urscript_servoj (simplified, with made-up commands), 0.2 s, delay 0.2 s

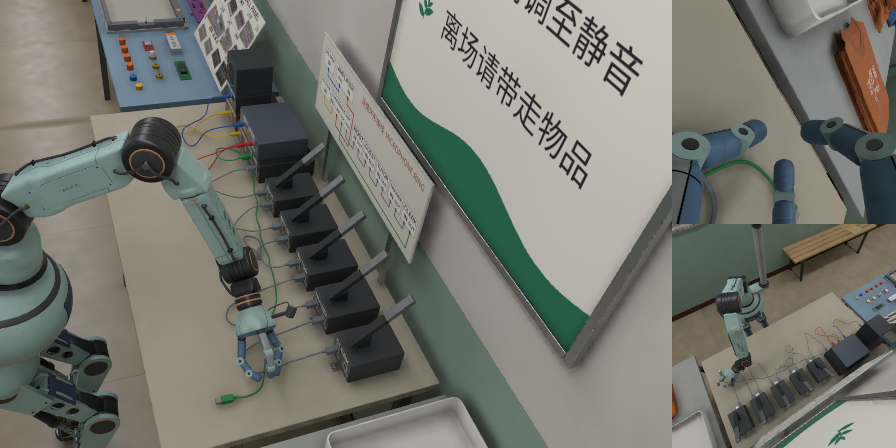R joints 22 44 102 84 -47 31, 449 -401 68, 6 -84 -54, -85 -32 41, 32, tips 0 -24 147, 20 12 146, -21 12 146. Torso joints 258. Base. Camera 129 -1200 1358, 34 64 -69, 93 -35 13
servoj([0.3818, 0.7730, 1.7846, 1.4619, -0.8207, 0.5422])
rq_move(198)
set_thumb([0.000, -0.024, 0.147])
set_index([0.020, 0.012, 0.146])
set_middle([-0.021, 0.012, 0.146])
set_torso([0.258])
set_base([0.000, 0.000, 0.0000])

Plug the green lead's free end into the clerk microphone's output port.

servoj([0.3635, 0.9314, 1.4169, 2.0512, -1.1348, 0.3301])
rq_move(197)
set_index([0.021, 0.012, 0.146])
set_base([0.000, 0.000, 0.0004])
